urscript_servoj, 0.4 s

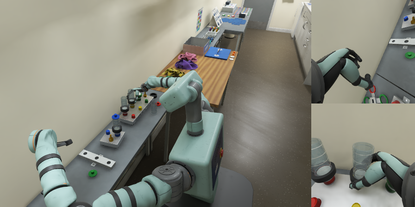R joints 61 82 -63 64 149 -41 10, 631 -462 905, 17 62 -77, 96 -26 0, 64, tips 15 0 105, 17 76 105, 4 76 105. L joints 91 84 -59 95 119 -79 32, 575 295 1076, 0 0 -100, -90 44 0, 29, tips 13 -11 91, 13 -68 92, 5 -36 62. Torso joints 193. Base. Camera -52 687 1764, 33 -76 -56, -91 -40 2
servoj([1.0716, 1.4255, -1.0937, 1.1153, 2.6057, -0.7180, 0.1661]) # right
rq_move(53) # right
set_thumb([0.015, 0.000, 0.105]) # right
set_index([0.017, 0.076, 0.105]) # right
set_middle([0.004, 0.076, 0.105]) # right
servoj([1.5796, 1.4625, -1.0279, 1.6636, 2.0784, -1.3711, 0.5540]) # left
rq_move(164) # left
set_thumb([0.013, -0.011, 0.091]) # left
set_index([0.013, -0.068, 0.092]) # left
set_middle([0.005, -0.036, 0.062]) # left
set_torso([0.193])
set_base([0.000, 0.000, 0.0000])

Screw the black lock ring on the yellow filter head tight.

servoj([1.0004, 1.3364, -0.9003, 0.9781, 2.6247, -0.9518, 0.0900]) # right
rq_move(64) # right
set_thumb([0.013, -0.002, 0.105]) # right
set_index([0.017, 0.069, 0.105]) # right
set_middle([0.004, 0.074, 0.106]) # right
servoj([1.5740, 1.4621, -1.0292, 1.6652, 2.0749, -1.3656, 0.5522]) # left
rq_move(165) # left
set_thumb([0.013, -0.010, 0.091]) # left
set_torso([0.195])
set_base([0.000, 0.000, -0.0001])
